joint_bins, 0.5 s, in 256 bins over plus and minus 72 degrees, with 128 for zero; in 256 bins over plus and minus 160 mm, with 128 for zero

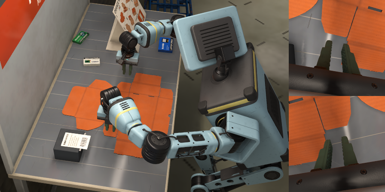R joints 136 33 -94 82 98 -93 -42, 604 -202 867, 0 0 -100, 100 0 0, 20. L joints 137 33 -96 83 100 -91 -40, 601 192 867, 1 -1 -100, -100 -1 -1, 20. Torso joints 268. Base. Camera 338 1303 2213, 8 -71 -70, -98 -17 6

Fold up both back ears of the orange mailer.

118 128 126 129 121 137 121 47 121 131 123 129 123 138 118 47 128 128 128 128
